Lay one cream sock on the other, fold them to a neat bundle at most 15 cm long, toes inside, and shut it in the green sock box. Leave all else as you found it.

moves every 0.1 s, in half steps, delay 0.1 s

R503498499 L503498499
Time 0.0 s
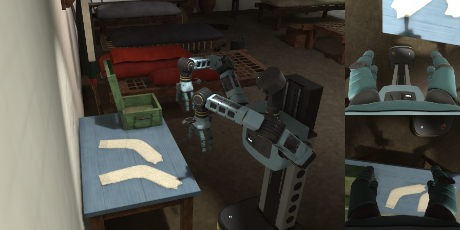C529 R519698644500600500542500409112t519434631i519566631m481566631r481434631e575661692 L533703558500600500458500591112t519566631i519434631m481434631r481566631e597663518

R503496499 L503496499
R503488499e498488499 L503488499e499490502
R503476499e498476499 L503476499e500478500
R503460499e498460499 L503462499e498462499
R503446499e498450499 L503448499e500450500
R503434499e499440497 L503436499e498444503
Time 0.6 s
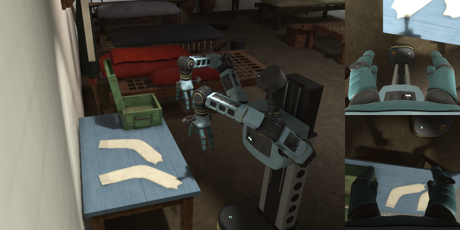C529 R519696644501600500542500409112t519434631i519566631m481566631r481434631e575659692 L533700558500600500458500591112t519566631i519434631m481434631r481566631e597660519

R503430499e500438496 L503430499e500440504
R503432499e499438497 L503432499e498442503
R504434498e499438497 L503434499e499442502
R504438498e498440499 L503438499e499442502
R503442499e498442499 L503442499e500442500
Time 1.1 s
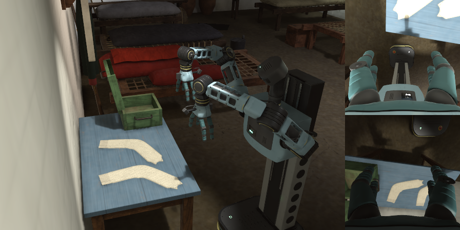C529 R519682644501600500542500409112t519434631i519566631m481566631r481434631e575645692 L533686558500600500458500591112t519566631i519434631m481434631r481566631e597647519

R503442499e498442499 L503442499e500442500
R503440499e498442499 L503440499e500442500
R503438499e498440499 L504440498e500442500
R503438499e498440499 L504440498e499442502
R503440499e498440499 L504440498e500442500
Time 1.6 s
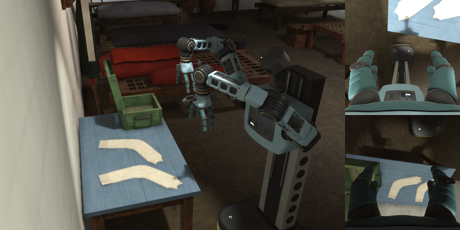C529 R519671644501600500542500409112t519434631i519566631m481566631r481434631e575635692 L533675558500600500458500591112t519566631i519434631m481434631r481566631e597637519

R503442499e498442499 L503442499e497442501
R503442499e498442499 L503440499e497442501
R503442499e498442499 L503442499e497444501
R504440498e498442499 L503442499e499444502
R504442498e498442499 L503444499e498444499
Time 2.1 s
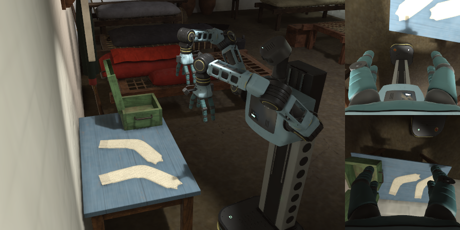C529 R519659644501600500542500409112t519434631i519566631m481566631r481434631e575622692 L533663558500600500458500591112t519566631i519434631m481434631r481566631e597624519

R504444498e497442501 L503446499e498444499
R503452499e498444503 L503452499e498444496
R503462499e498456503 L504462498e499454497
R503476499e499472502 L504476498e499470497
hold
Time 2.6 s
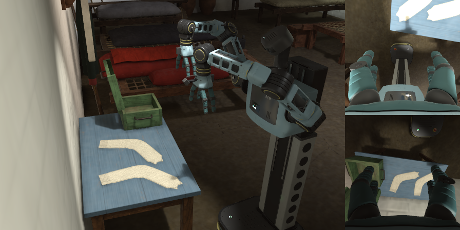C529 R519650644501600500542500409112t519434631i519566631m481566631r481434631e575613692 L533654558500600500458500591112t519566631i519434631m481434631r481566631e597615519

hold
hold
hold
B504498503
B513493510
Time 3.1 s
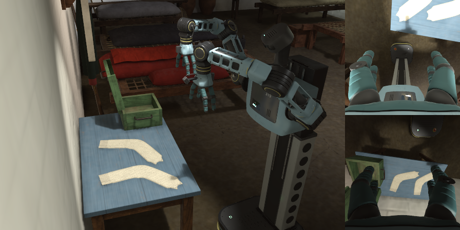C529 R519649644501600500542500409112t519434631i519566631m481566631r481434631e575612692 L533653558500600500458500591112t519566631i519434631m481434631r481566631e597613518

B525486520
B536480529
B546476536
B553473540
B556471543
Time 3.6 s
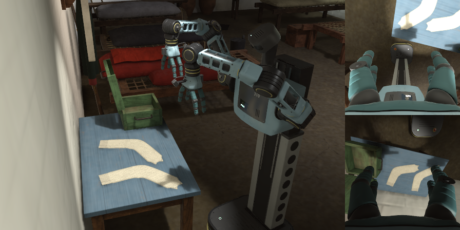C529 R493649633500600500551500414112t519434631i519566631m481566631r481434631e544611686 L517653548500600500449500586112t519566631i519434631m481434631r481566631e584613516

B556471544
B553472542
B547475537
B538480530
B528485522
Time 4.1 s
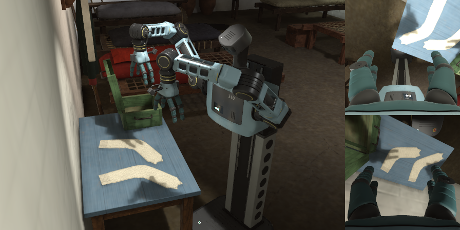C529 R462649614501600500562500421112t519434631i519566631m481566631r481434631e510611676 L497653534501600500438500579112t519566631i519434631m481434631r481566631e570613511

B516491513
hold
hold
hold
hold
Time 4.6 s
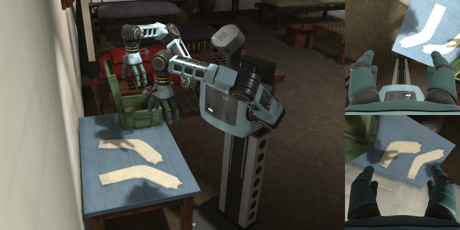C529 R457648610500600500564500423112t519434631i519566631m481566631r481434631e498612671 L494652530500600500436500577112t519566631i519434631m481434631r481566631e566613509

hold
hold
hold
hold
R495518504498504503500t500503500i500497500m500497500r500503500 L501516517500512504500t500497500i500503500m500503500r500497500
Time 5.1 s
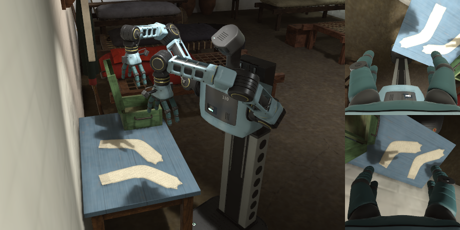C529 R456649609501600500564500423112t519434631i519566631m481566631r481434631e498611671 L493653530500600500436500577112t519566631i519434631m481434631r481566631e565613509

R480540507498508508500t500506502i500490503m500490503r500510503 L494538534501524510500t500493502i500510503m500510503r500490503
R462566513496514511500t500504500i500496500m500496500r500504500 L487564553502536513500t500496500i500504500m500504500r500496500
R455582517494518515500t500504501i500494502m500494502r500506502 L485578565501546517500t500496501i500507502m500507502r500493502
R451590520493520517500t500513502i500479503m500479503r500521503 L486584575503550518500t500486502i500521503m500521503r500479503
R451594520493522519500t500503499i500499499m500499499r500501499 L487588578504554521500t500497499i500502499m500502499r500498499
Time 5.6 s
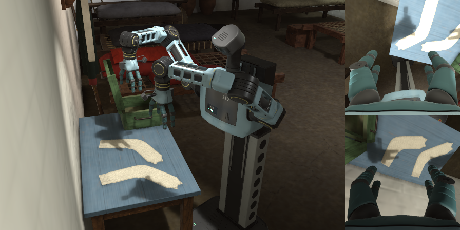C529 R450659611495600498558501419103t519440632i519559633m481559633r481441633e497615674 L491662538494600501452496587103t519560632i519441633m481441633r481559633e564615508

R449596519493522519500 L485590580504554521500
R448598518493522519500t500498498i500507497m500507497r500493497 L485592580504556521500t500502498i500494497m500494497r500506497e475530495
R448598518493522519500t500502499i500502498m500502498r500498498 L484592579504556521500t500497499i500499498m500499498r500501498e472532500
R447598520493522519500t500504500i500493499m500493499r500507499 L484592579504556521500i500502499m500502499r500498499
R447598520493522519500t500504500i500492499m500492499r500508499 L483592580504556521500t500495500i500503500m500503500r500497500
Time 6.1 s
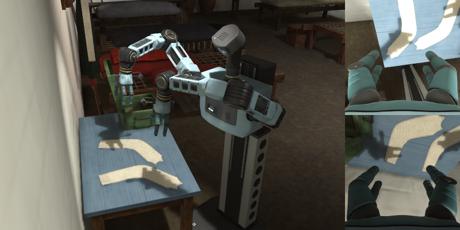C529 R439678615483598495545503411094t519445631i519556632m481556632r481444632e495621679 L487680554482598507487491599092t519554631i519445631m481445631r481555631e560620506

R447598520493522519500t500505500i500492500m500492500r500508500 L484592579504556521500t500495500i500504500m500504500r500496500
R448598518493522519500i500496500m500496500r500504500 L484592579504556521500t500495500i500504500m500504500r500496500
R448598518493522519500t500505500i500495500m500495500r500505500 L484592579504554521500t500495500i500510500m500510500r500490500
R448600518493522519500t500505500 L484592579503556523500t500495500i500504500m500504500r500496500
R447600520492522521500t500505500i500496500m500496500r500504500 L484592579503556523500t500495500i500509500m500509500r500491500
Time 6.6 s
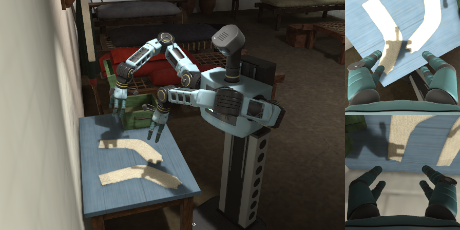C529 R426700619469595494530504405077t519453631i519546631m481546631r481454631e491626679 L482700571473595518529490595077t519546631i519453631m481453631r481547631e551631509

R447600520492522521500t500505500i500496500m500496500r500504500 L483592580505556524500t500495500i500504500m500504500r500496500
R448598521492522521500t500505500i500495500m500495500r500505500 L482592578504554521500t500495500i500509500m500509500r500491500
R448598521493522519500t500505500 L482594578504554521500t500495500i500504500m500504500r500496500e458570536
R449598519493522519500t500505500i500495500m500495500r500505500 L483594576504554521500t500495500i500504500m500504500r500496500
R458594517493520517500t500505500i500495500m500495500r500505500 L484594570503554523500t500495500i500504500m500504500r500496500
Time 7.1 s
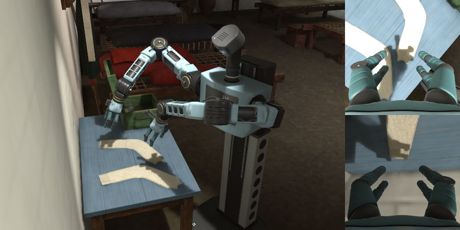C529 R415719623457590495515502401064t519460631i519540631m481540631r481460631e483634678 L478718586470590531563494578062t519539631i519460631m481460631r481540631e543644514

R467588513493518517500t500505500i500495500m500495500r500505500 L487590557502550520500t500495500i500504500m500504500r500496500
R476578509t500505500i500495500m500495500r500505500 L491582543503536515500t500495500i500505500m500505500r500495500
R484568507t500505500i500495500m500495500r500505500 L494574529501522510500t500495500i500505500m500505500r500495500
R490562506500504504500t500505500i500495500m500495500r500505500 L498568520t500495500i500505500m500505500r500495500
R494560506t500505500i500494500m500494500r500506500 L499566513t500495500i500505500m500505500r500494500
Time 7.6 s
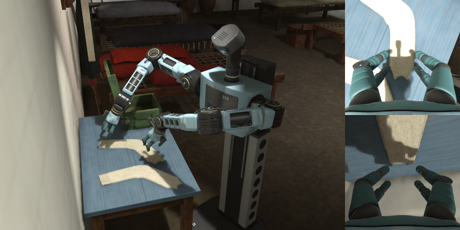C529 R410734624451587496508500400052t519467631i519534631m481534631r481466631e479646679 L476733595470587539579500561050t519532631i519466631m481466631r481534631e539655519

R498558503t500505500i500495500m500495500r500505500 L499562509t500495500i500505500m500505500r500495500e496560514
R499550502t500505500i500495500m500495500r500505500 L502556504t500495500i500506500m500506500r500494500e501564505
R502536501t500505500i500495500m500495500r500505500 L502538501i500506500m500506500r500494500
Rt500507498i500488497m500488497r500512497 Lt500494499i500510498m500510498r500490498
Rt500502500i500497500m500497500r500503500 Lt500487496i500520494m500520494r500480494
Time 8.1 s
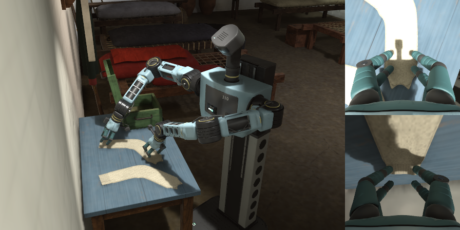C529 R409744625450587497507500400037t519474631i519527631m481527631r481473631e479660680 L475744596470587540580500560036t519525631i519473632m481473632r481527632e538666521

Lt500501500i500501500m500501500r500499500
Rt500498501 Lr500505501
hold
Lt500503501i500495501m500495501
hold
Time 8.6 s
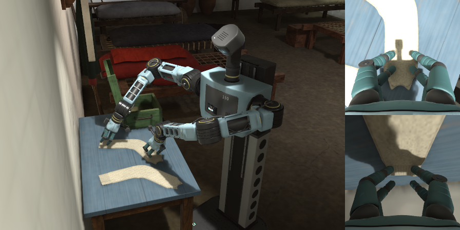C529 R409745625450586497507500400033t519475631i519525631m481525631r481475631e479662680 L475745597470587540580500560032t519525631i519477631m481477631r481524631e539667521

R504496500 L505498499
R504494500
L505498499
hold
hold
R503498499
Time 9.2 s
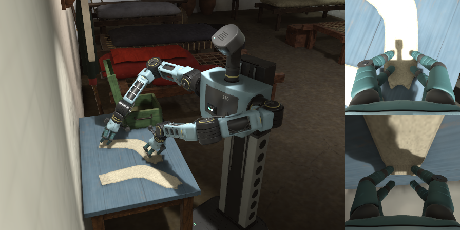C529 R409744625450586496507500400034t519475631i519525631m481525631r481475631e479661680 L476744596470587540580500560034t519525631i519475631m481475631r481525631e539667521

R500498496500498500500 L500500500
R495502492 L498502499
R495510492 L497510501
R496518495500498500500 L499516502
R498518499 L501516503
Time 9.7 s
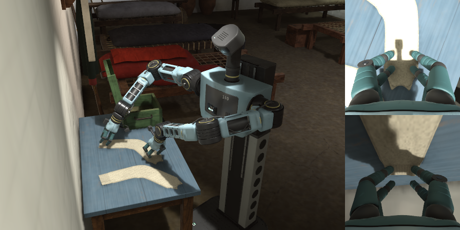C529 R408746624450587496508500400034t519475631i519525631m481525631r481475631e479666681 L475746596470587540580500560034t519525631i519475631m481475631r481525631e539668522

Rt500505500i500494500m500494500r500506500 L502512501t500495500i500505500m500505500r500495500
R502506501
Rt500505500 Lt500495500i500505500
Rt500505500i500494500m500494500r500506500 L502504501t500495500i500505500m500505500r500495500
Rt500505500i500494500m500494500r500506500 Lt500495500i500505500m500505500r500495500
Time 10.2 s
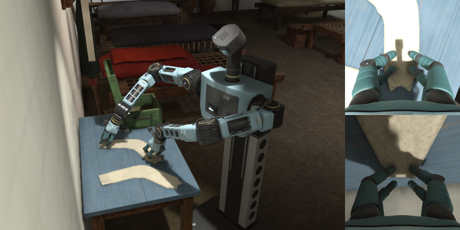C529 R408747624450587496508500400025t518480631i519521631m481519631r481481631e480668680 L475746597469587540580500560024t519520631i519480631m481477631r481522631e538668522

R502504501t500505500m500494500r500506500 Lt500495500i500505500m500506500
Rt500505500i500494500m500494500r500506500 Lt500495500i500505500m500506500r500495500
Rt500505500i500494500m500494500r500506500 Lt500495500i500505500m500506500r500495500
Rt500505500i500494500m500494500r500506500 Lt500495500i500505500m500506499
Rt500505500i500494500m500494500r500506500 Lt500495500i500505500m500507499r500495500
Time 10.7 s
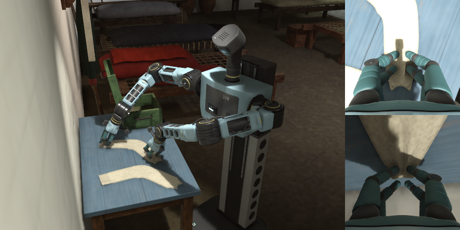C529 R408747623450587495508499400011t518487631i519515632m481510631r481490631e480668680 L475746596469587539580501560008t519512631i519488631m481481632r481516631e538668522

Rt500505500i500494500m500494500r500506500 Lt500495500i500505500r500495500
Rt500505500i500493500m500494500r500506500 Lt500495500i500505500m500506500
R502504504t500506500m500494500r500506500 L503504499t500495500i500505500m500505500r500496500
Rt500506500i500492499m500493499r500507499 Lt500494500i500505500m500505500r500496500
R502504504t500506500i500492499 Lt500494500i500506500m500505500r500496501
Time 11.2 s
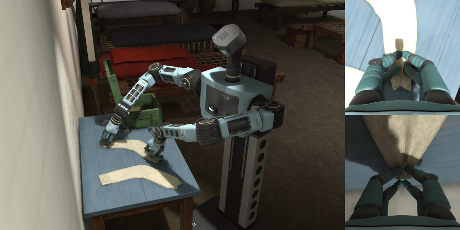C529 R408746623450587495508499400003t518493632i519512633m481506633r481494633e480668680 L475746597469587539580501560000t519506632i519492632m481486631r481511631e538668522

Rt500503498i500494497m500494497r500506497 L502506501i500507499m500505500r500496500
Rt501514493i500477489m500477488r500523488 Lm500506500r500495500
Rt501524485i500463476m500463474r500537474 L502506501i500508498m500506500r500495500
Rt501530479i500455465m500456462r500544462 Lm500506500r500495500
Rm500457463r500543463 L503504502t500495498m500506500r500494500
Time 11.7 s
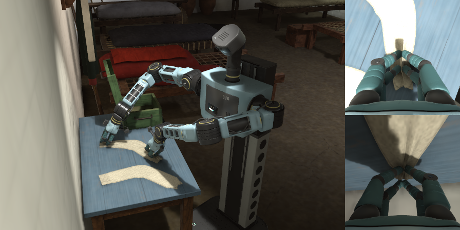C529 R408746624450587495508499400000t518494632i519511632m481505633r481495633e480668681 L475746596469587539580501560000t519505633i519493634m481490632r481507632e538668522

Lm500505499r500493499
Ri500456466 Lt500488494i500517492m500514494r500487494
Lt500479487i500531480m500528483r500474483
L502506501t500471479i500543466m500540470r500462469
Lt500469478i500545462m500542466r500460466
L504504500r500460466
Lt500471479
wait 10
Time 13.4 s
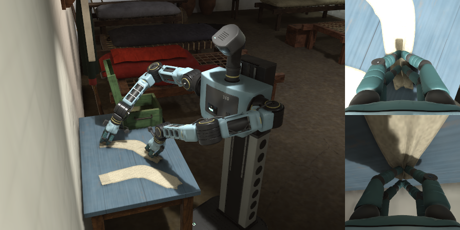C529 R408746624450587495508499400000t518494632i519511632m481505633r481495633e480668681 L475746596469587540580501560000t519502631i519494633m481491632r481505632e538668522

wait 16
R503476502 L503482499
R504448500 L503462499501498498500
R506420494502500501500 L504440498
R512408484t500525485i500462474m500463472r500537472 L509428493
R521412464503494499500t500522487i500466479m500467477r500533477 L517428487502498501500
R530424441501488498500i500465478m500466476r500534476 L524430479502496501500
